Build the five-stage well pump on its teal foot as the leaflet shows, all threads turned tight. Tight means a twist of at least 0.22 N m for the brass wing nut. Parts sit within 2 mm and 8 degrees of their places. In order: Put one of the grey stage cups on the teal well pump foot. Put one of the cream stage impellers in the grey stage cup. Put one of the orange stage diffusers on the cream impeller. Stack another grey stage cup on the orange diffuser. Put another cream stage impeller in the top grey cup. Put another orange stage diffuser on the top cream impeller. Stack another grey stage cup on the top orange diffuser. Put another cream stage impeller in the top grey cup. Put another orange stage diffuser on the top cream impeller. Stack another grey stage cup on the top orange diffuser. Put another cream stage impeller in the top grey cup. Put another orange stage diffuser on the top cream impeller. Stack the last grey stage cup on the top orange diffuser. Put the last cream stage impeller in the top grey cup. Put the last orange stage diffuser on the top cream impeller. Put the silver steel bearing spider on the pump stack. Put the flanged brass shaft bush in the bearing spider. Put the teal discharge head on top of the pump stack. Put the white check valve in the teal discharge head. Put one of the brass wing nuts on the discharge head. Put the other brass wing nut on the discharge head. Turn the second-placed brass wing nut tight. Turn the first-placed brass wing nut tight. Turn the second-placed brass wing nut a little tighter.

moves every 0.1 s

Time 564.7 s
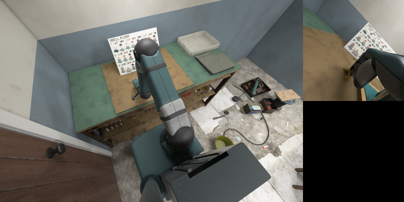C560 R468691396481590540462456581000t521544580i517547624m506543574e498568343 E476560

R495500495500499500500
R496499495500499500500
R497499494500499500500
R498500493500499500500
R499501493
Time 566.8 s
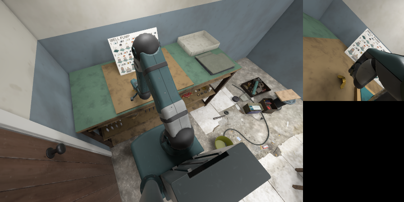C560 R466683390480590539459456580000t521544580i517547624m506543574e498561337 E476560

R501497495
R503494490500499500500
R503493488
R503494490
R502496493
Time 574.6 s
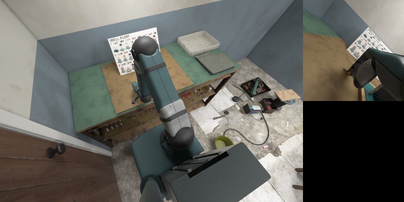C560 R468688387480590539459456580000t521544580i517550625m506543574e496565340 E476560

Ri500498499
Ri500498499
R501501500500500500500
Ri500497499
hold
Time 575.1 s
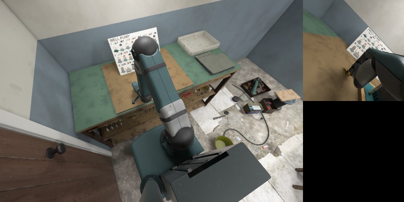C560 R468688387480590539459456580000t521544580i517549625m506543574e496565340 E476560

hold
hold
Ri500497499
R500501501
R501501502
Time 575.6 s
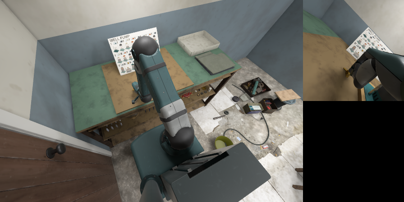C560 R468688387480590539459456580000t521544580i517547624m506543574e496565340 E476560

R502501503500501500500i500497499
R503501504
R504501504500501500500i500499500
R504501504i500501500
R504502504500501500500i500502500
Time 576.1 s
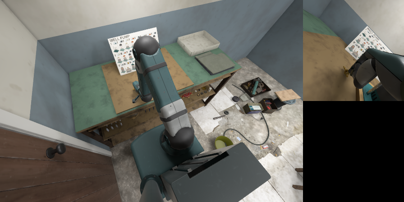C560 R470687389481590540461456581000t521544580i518545624m506543574e497565340 E476560

R503503504500501500500i500501500
R503503504
R503502504500501500500i499502501
R503501504
R503500503
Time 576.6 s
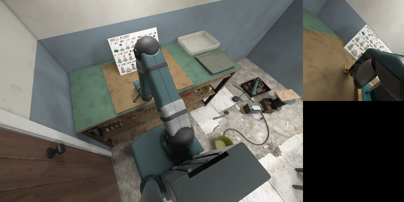C560 R471688390481590540462456581000t521544580i517546624m506543574e498565341 E476560

R503499503500501500500i499503501
R502498503i500502501
R502497502i500501500
R501497502
R501495501
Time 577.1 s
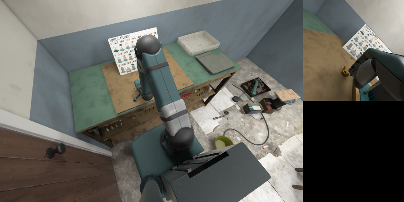C560 R472687392482590540463456582000t521544580i517548624m506543574e499565341 E476560

R499491498i500499500
R497487495500499500500i500498500
R496487495i500499500
R496489496500499500500i500501500
R498493497
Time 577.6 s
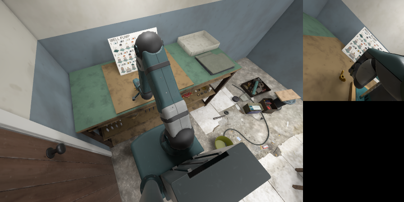C560 R471682390481590540462456581000t521544580i517547624m506543574e500559337 E476560

R499496498i500501500
R499498499
Ri500502501
hold
hold
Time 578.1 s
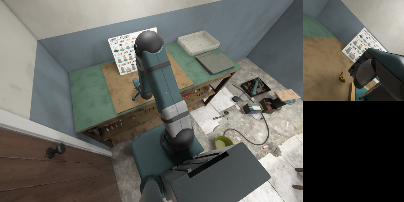C560 R470681389481590540461456581000t521544580i518547624m506543574e500558336 E476560

R498504505
R496508511
R495511512
R496512510
R498513506
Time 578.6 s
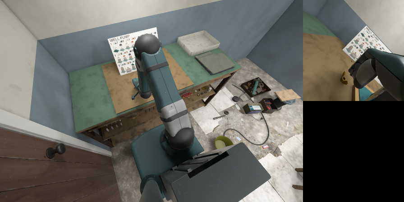C560 R468685394481590540461456581000t521544580i518548625m506543574e499563339 E476560

R500512502
R500510501
R500508500
R499506499
R499503499
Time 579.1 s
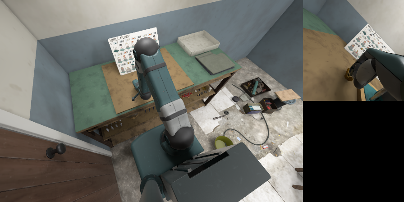C560 R468690394481590540461456581000t521544580i518548625m506543574e498567342 E476560

R497501499500499500500
R496500498
R495500496500499500500
R495500495500498500500
R495500494
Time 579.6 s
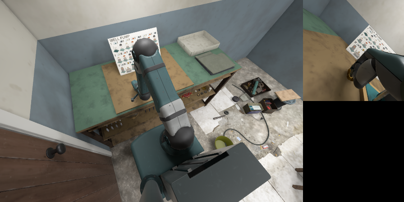C560 R466690393480590539460456580000t521544580i518548625m506543574e496567342 E476560

R496500494500498500500
R497500493
R498500492
R498500492500499500500
R498499493
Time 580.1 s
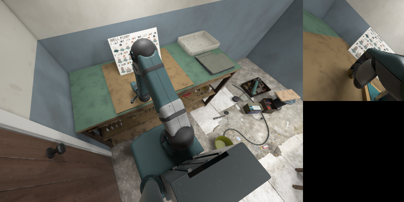C560 R465690389479590539458456579000t521544580i518548625m506543574e495567341 E476560

R498494496500499500500
R498488498
R499481500
R500477500
R500478500
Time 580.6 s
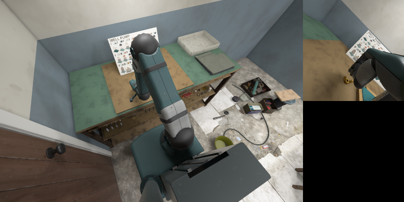C560 R464682388479590539457456579000t521544580i518548625m506543574e496561337 E476560

R500483500
R499489501
R500494500
hold
R500499500
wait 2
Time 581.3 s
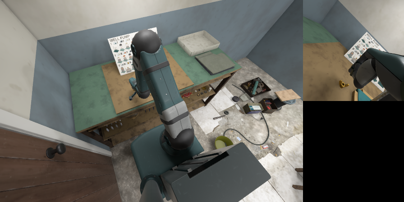C560 R464677388479590539457456579000t521544580i518548625m506543574e498556333 E476560

hold
R500495500
R500490500
R500488500
R501490500
R500493500
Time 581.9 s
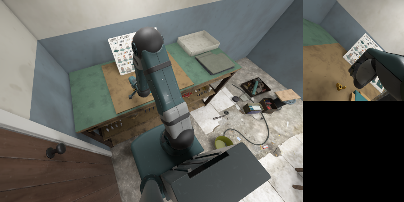C560 R464673388479590539457456579000t521544580i518548625m506543574e500552331 E476560

R500496500
hold
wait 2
Rt500500502i499503501m500500501
Rt499499515i499515504m499501512
Rt497483537i500535504m498513534
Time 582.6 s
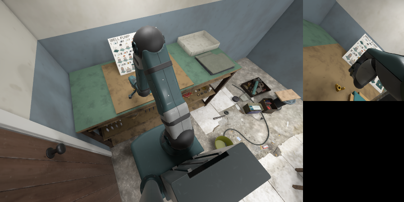C560 R464672388479590539457456579000t521544584i517551626m506543577e500552330 E476560

Rt495456541i502545501m498544547
Rt495446528i503543497m499558538
Ri504527496m500551518
Ri503514497m500526503
Rt500493498i502508497m500510499
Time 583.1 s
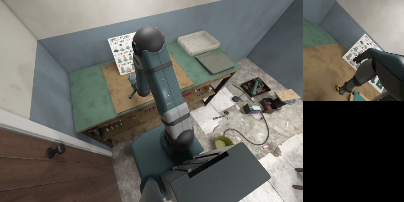C560 R464672388479590539457456579095t515491624i521599626m504603626e500552330 E476560

hold
hold
Rm500501500
hold
R500501500499500499500t500515502i500493500m500490500
R501502500497500498500t500517502i500491500m500488500
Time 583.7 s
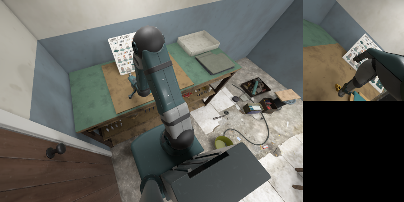C560 R464673388479590538457456579096t515490623i521601626m504605625e500552330 E476560

R501504501494500497500t500515501m500488500
R502508502490501495500t500510500i500492499m500488500
R502511503487501493500t500510499i500490499m500488500
R502512502485501492500t500506500i500489500m500488500
R502512502484500491500t500505500i500495500m500495500
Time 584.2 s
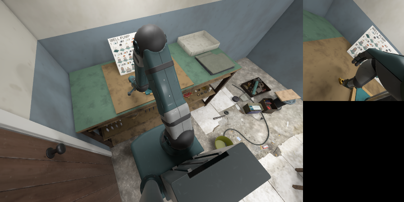C560 R465677388489597521455476586058t515511624i521584625m504584625e501550329 E476560

R503512503485500492500t500504500i500495500m500495500
R503511503487501493500t500503500i500498500m500499500
R502508502491501495500t500501500i500498500m500498500
R501504501494500497500t500501500i500498500m500499500
R500502500i500499500
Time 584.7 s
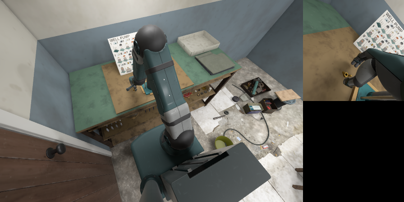C560 R467682388499600501454498589051t515514624i521579625m504580625e501551330 E476560

Rt500503500i500498500m500499500
R500501500499500500500t499500500i500501500
Ri500501500
Rt500499500i500501500
hold
hold
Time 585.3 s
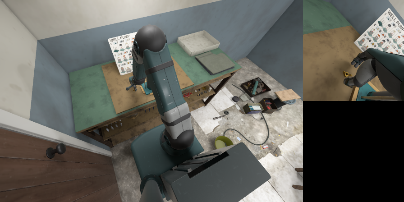C560 R467683388500600500454500589050t515514624i521579625m504580625e501551330 E476560

R501505500t500505500i500495500m500495500
R501510500
R501514500t500505500i500495500m500495500
R500514500t500504500i500495500m500495500
R500512500t500504500i500495500m500495500
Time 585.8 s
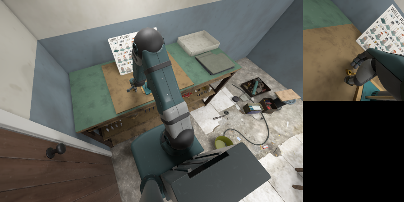C560 R467688388500600500454500589038t515520625i521573625m504573625e500554333 E476560

R500509500t500504500
Rm500499500
Rm500499500
R500500499500500500500
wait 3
Rt500505500i500495500m500495500
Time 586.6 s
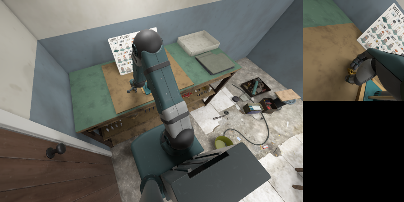C560 R467690388500600500454500589031t515523625i521570625m504570625e499556334 E476560

hold
Rt500505500i500495500m500495500
Rt500505500i500495500m500495500
Rt500505500i500495500m500495500
Ri500495500m500495500
